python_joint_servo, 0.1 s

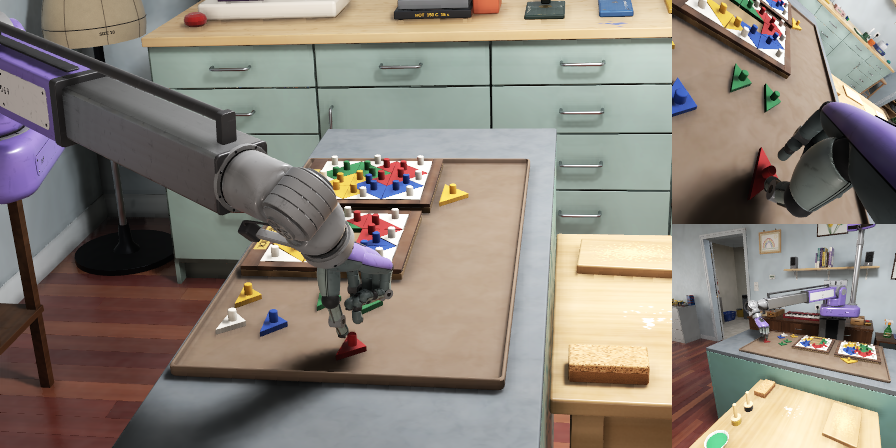R joints 48 85 321 36 -95 -105, 632 -492 48, 0 0 -100, 54 84 0, 7, tips 15 29 122, 15 66 123, 7 37 86, -9 32 79, -18 32 70. Torso joints 701. Base. Camera 631 -1771 688, -1 93 -37, 100 -2 -6
arm.servo_j([0.839, 1.481, 0.321, 0.623, -1.657, -1.834])
arm.gripper.move(0.007)
arm.move_thumb(0.015, 0.029, 0.122)
arm.move_index(0.015, 0.066, 0.123)
arm.move_middle(0.007, 0.037, 0.086)
arm.move_ring(-0.009, 0.032, 0.079)
arm.move_little(-0.018, 0.032, 0.070)
torso.move(0.701)
base.move(0.000, 0.000, 0.000)

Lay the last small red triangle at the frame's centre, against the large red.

arm.servo_j([0.839, 1.470, 0.322, 0.622, -1.648, -1.840])
arm.gripper.move(0.004)
arm.move_thumb(0.015, 0.034, 0.122)
arm.move_ring(-0.009, 0.031, 0.078)
arm.move_little(-0.018, 0.032, 0.071)
